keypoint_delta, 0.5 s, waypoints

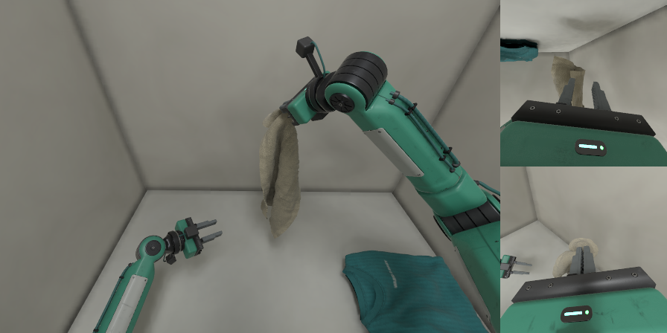R 90 211 511, -36 51 78, 68 -43 59, 3. L -118 619 449, 78 28 56, -49 -29 83, 34. Base. Head 0 38. Camera 1664, 0 62 79, 100 0 0

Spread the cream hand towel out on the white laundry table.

R500500500503498502497501497 L502504506504486500506482500 B500500500 E500500
